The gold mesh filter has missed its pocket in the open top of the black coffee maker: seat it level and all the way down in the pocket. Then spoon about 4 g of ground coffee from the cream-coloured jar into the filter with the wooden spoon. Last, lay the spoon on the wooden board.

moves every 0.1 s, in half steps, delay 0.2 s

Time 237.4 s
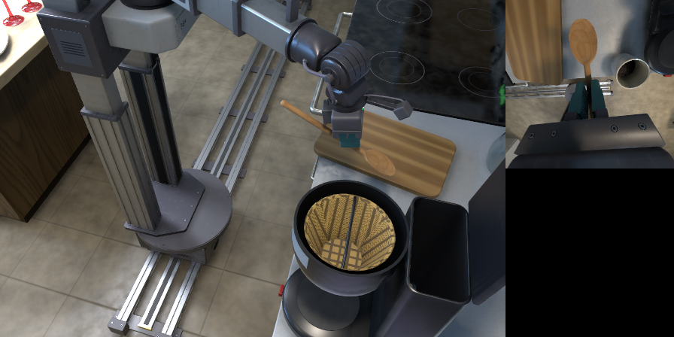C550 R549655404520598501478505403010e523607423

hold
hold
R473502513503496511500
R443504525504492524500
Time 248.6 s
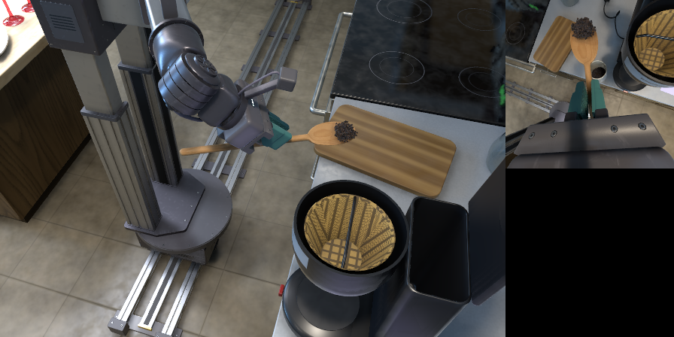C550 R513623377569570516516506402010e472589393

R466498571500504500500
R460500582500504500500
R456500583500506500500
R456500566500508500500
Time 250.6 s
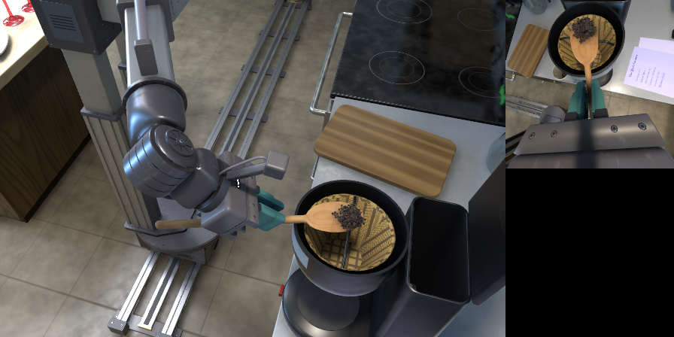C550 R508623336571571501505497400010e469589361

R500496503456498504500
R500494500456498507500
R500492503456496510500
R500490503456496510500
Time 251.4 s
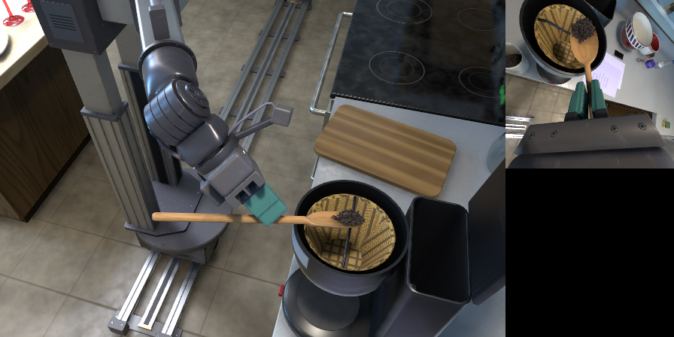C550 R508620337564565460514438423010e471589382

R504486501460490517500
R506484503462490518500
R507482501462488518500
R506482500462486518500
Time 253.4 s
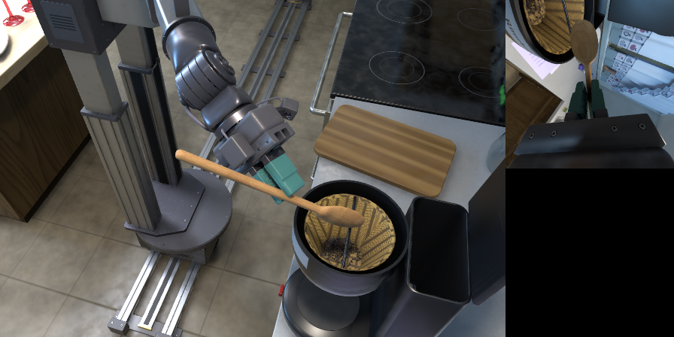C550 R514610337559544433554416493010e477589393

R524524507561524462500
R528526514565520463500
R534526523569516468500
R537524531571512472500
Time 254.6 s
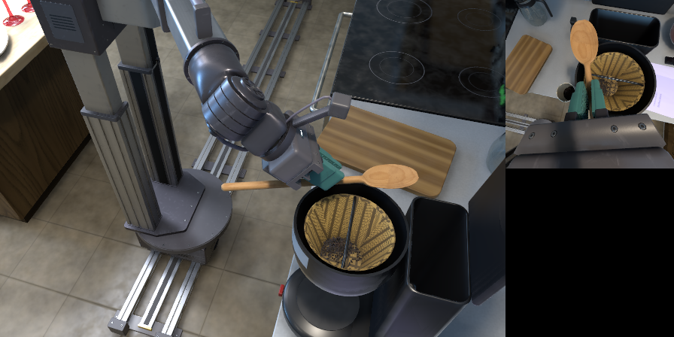C550 R531621356574567501504498400010e487588378

hold
hold
R523500517
R551500537499502501500
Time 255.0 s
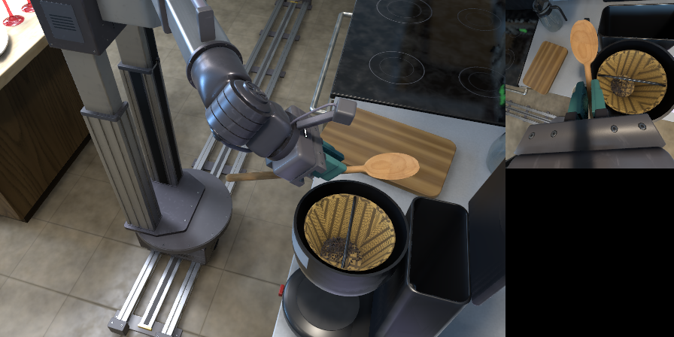C550 R532621358574566507505506400010e487589378

R575502555499504501500
R585502568499504501500
R586502575499504501500
R585500579499506501500
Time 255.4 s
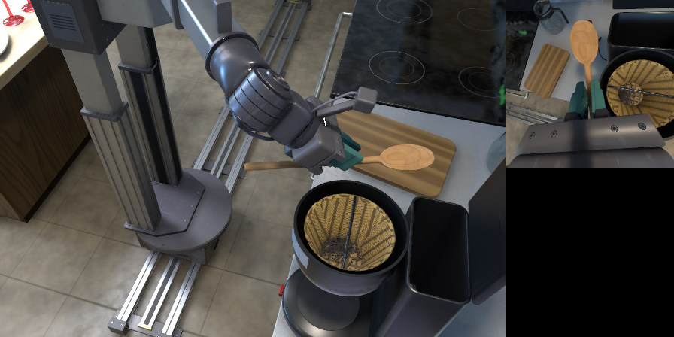C550 R544621367574567506503505400010e499589389

R583500584499506501500
R578500586499504501500
R572500589497504500500
R568500593499506501500
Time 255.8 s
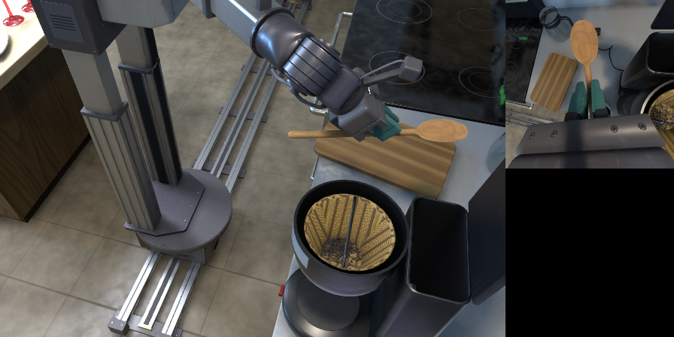C550 R564622386573568502499504400010e514589406

R565500596499506501500
R559500596499504501500
R554502602499504501500
R551502605499504501500
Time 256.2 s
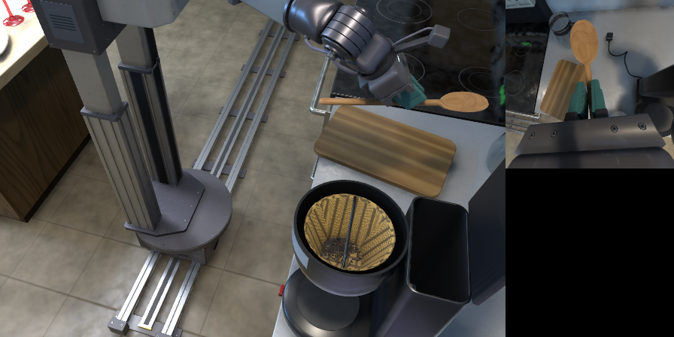C550 R577622404573569498495503400010e525589426

R544500606499506501500
R540502608499506501500
R532502609499504501500
R527500606499504501500
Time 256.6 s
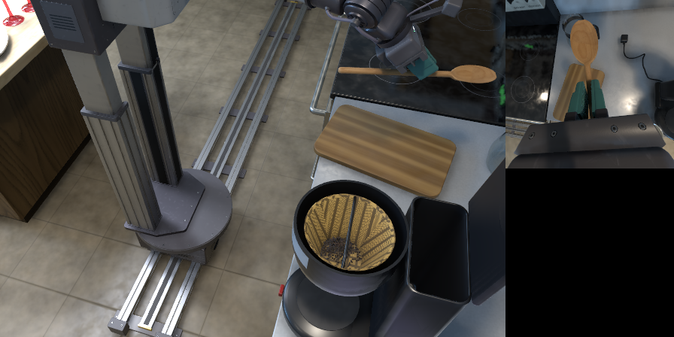C550 R587623427572569494490501400010e533589448

R518500592499504501500
R513500572499504501500
R506500540
R501500513
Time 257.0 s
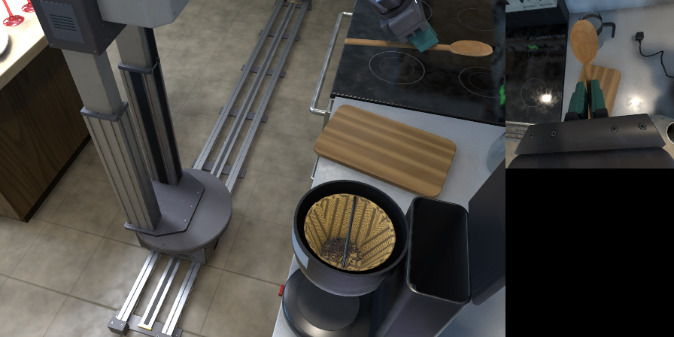C550 R593623449571570490487500401010e536589466

hold
hold
R500500500
R500504500
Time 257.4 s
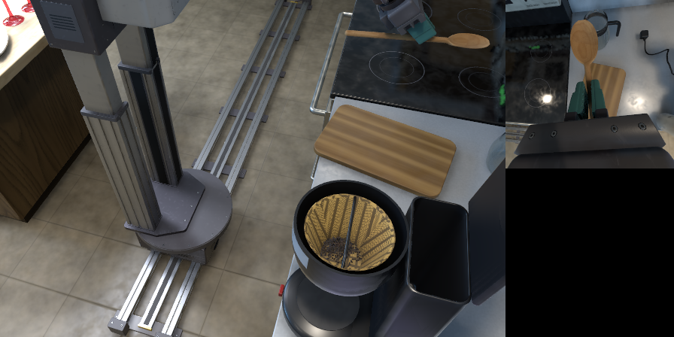C550 R593623451571570490487500401010e536589467

R500512500e501510499
R500520500e501520499
R500528500e500528500
R500536500e500536500
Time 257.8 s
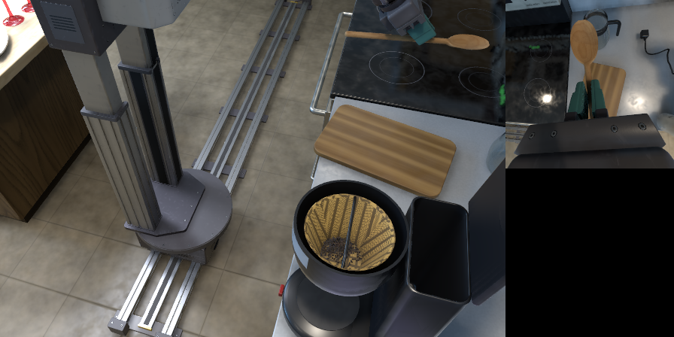C550 R593625451571570490487500401010e536591467

R500542500e501540499
R500550500e501544499
R500556500e504546499
R500558500e504546499
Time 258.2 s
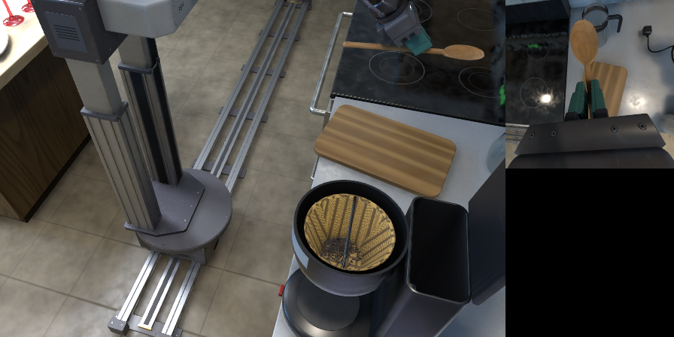C550 R593634451570570490487500401010e536599467

R500556500e504546499
R500554500e501544499
R500554500e501544499
R500552500e500544500
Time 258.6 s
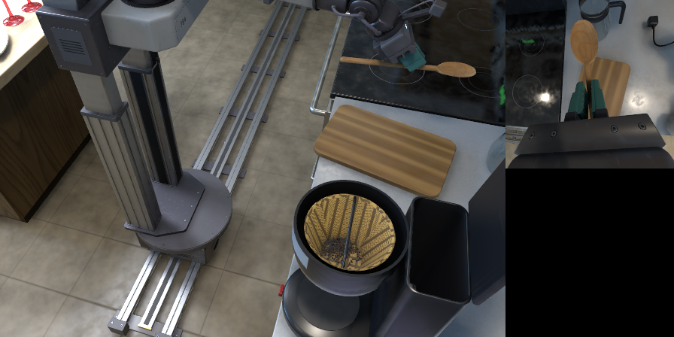C550 R593644451569572491487500401010e537609467

R500552500e500544500
R500552500e500544500
R500552500e501544499
R500554500e501546499
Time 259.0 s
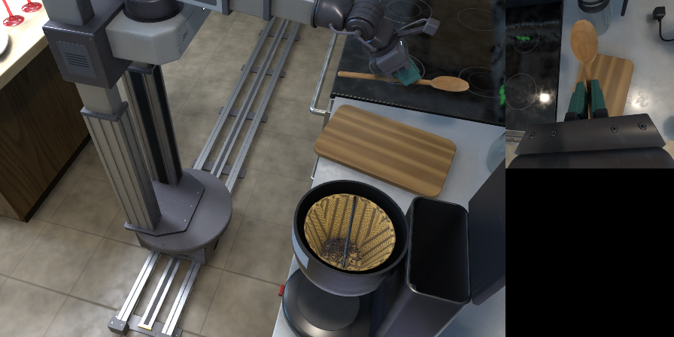C550 R593653451569571490487500401010e537619467

R500552500e501544499
R500552500e501544499
R500552500e501544499
R500554500e501546499
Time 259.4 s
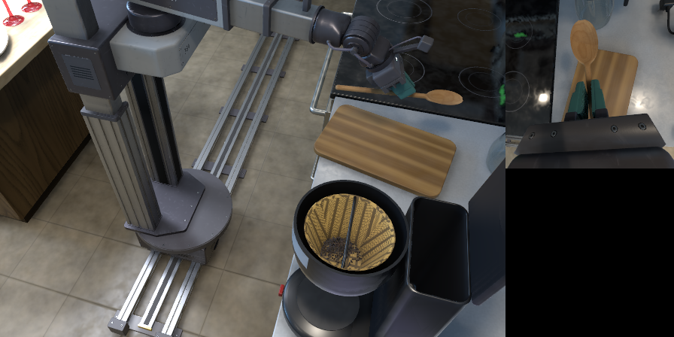C550 R593663451569571491487500401010e537629467

R500552500e500544500
R500552500e500544500
R500554500e501546499
R500552500e500544500
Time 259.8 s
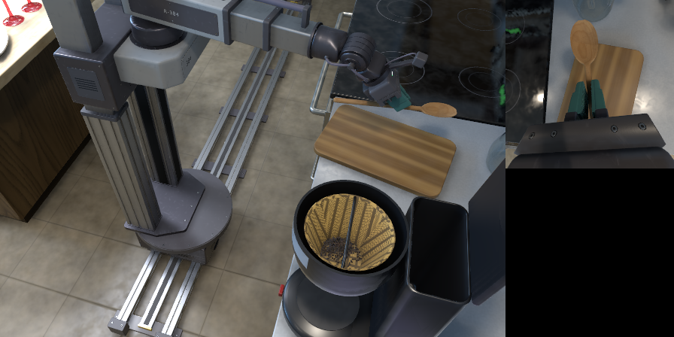C550 R593673451569571490487500401010e537639467

R499554501e500544500
R499552501e500544500
R500554500e501544499
R500554500e501544499
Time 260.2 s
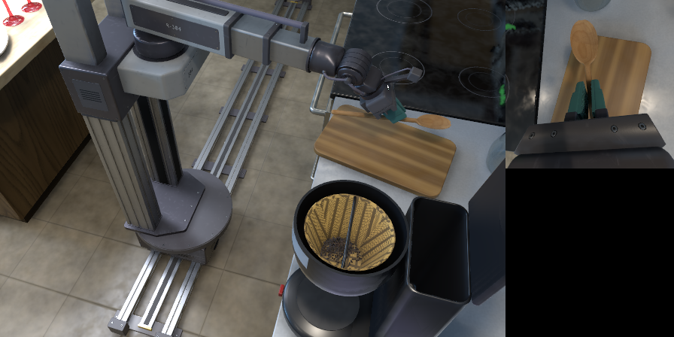C550 R593684451569571490487500401010e537649467

R500552500e501544499
R500552500e501544499
R500548500e499544499
R500542500e497544500
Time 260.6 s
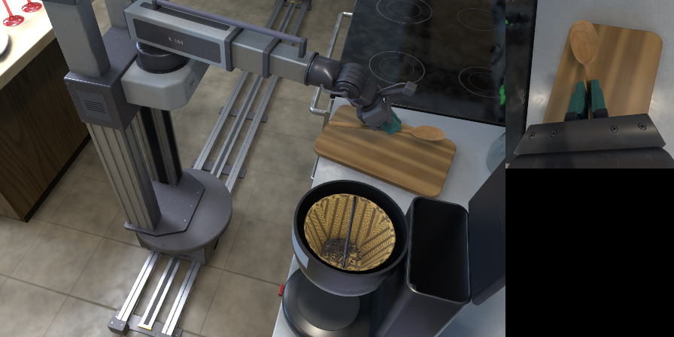C550 R593694451569571491487500401010e537659467

R500532500e497536500
R500522500e499524499
R500512500e501510499
hold
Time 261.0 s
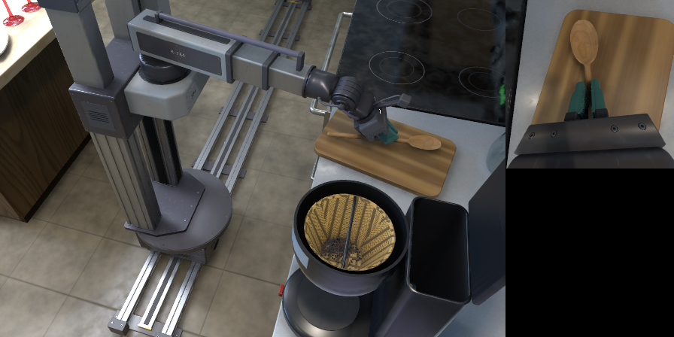C550 R593701451571570490487500401010e536667467

hold
hold
R500500500500500500524
hold
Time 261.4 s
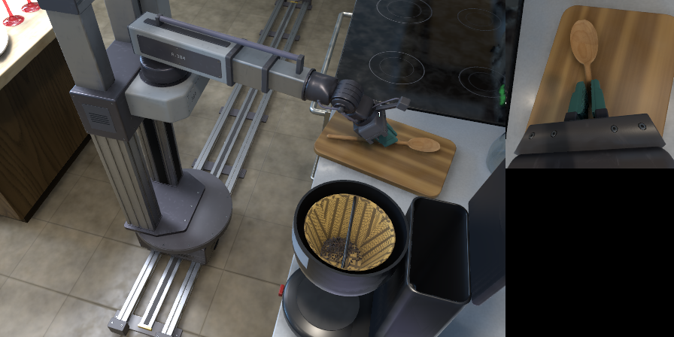C550 R593702451571570490487500401010e536668467

hold
hold
hold
hold
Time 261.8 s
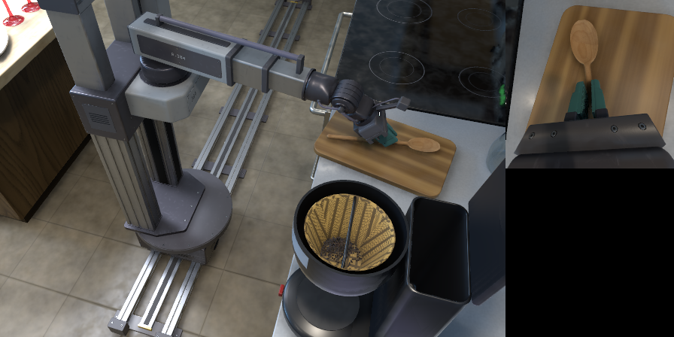C550 R593702451571570490487500401018e536668467

hold
hold
hold
hold
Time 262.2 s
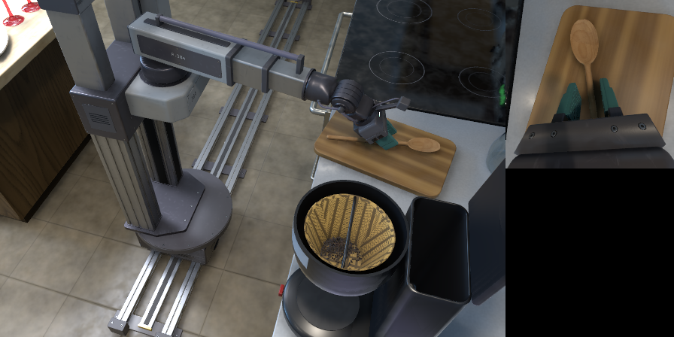C550 R593702451571570490487500401034e536668467

R500490500499500493505
R501478499499500484512
R501468499497500475500
R499460499496500470521
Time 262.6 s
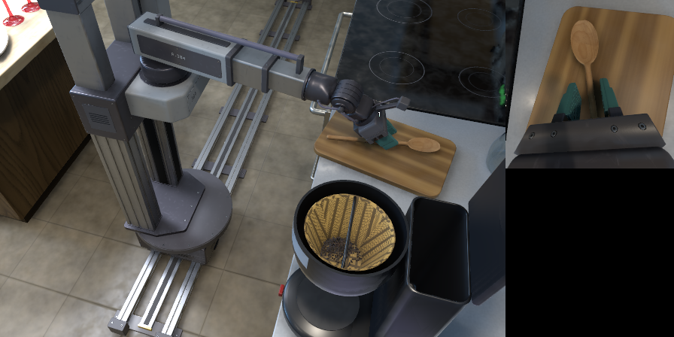C550 R593701451573568490487500401034e535668467

R489454503496500467500
R476450504496500467522
R458450506496500467500
R446450506496500467510
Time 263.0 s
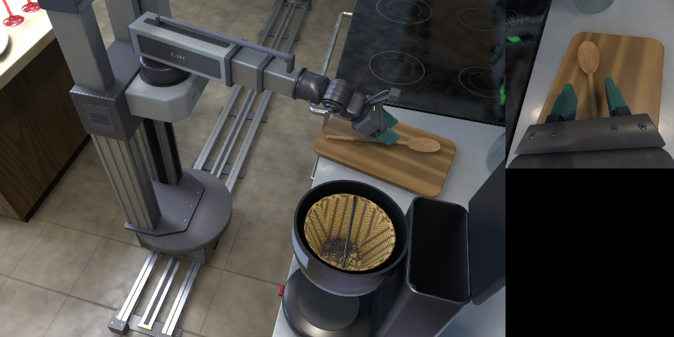C550 R591692451586550489487500401056e526668469

R448454507497500472500
R458464506497500477500
R477480503
R492492500499500496500
